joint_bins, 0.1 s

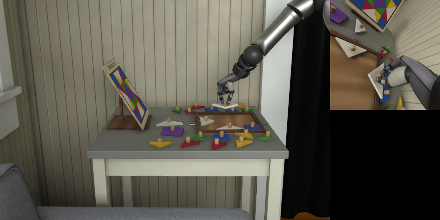R joints 155 23 3 115 -93 -25 90, 516 -234 68, 0 0 -100, 94 -33 0, 3, tips 13 28 105, 13 49 105, 6 38 53, -9 36 47. Torso joints 605. Base. Camera 363 1117 406, 27 -93 -27, -96 -27 -2

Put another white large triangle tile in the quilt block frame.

124 127 128 128 119 129 138 0 128 128 128 128 128 128 128 128 128 128 128 128 128 128 128 128
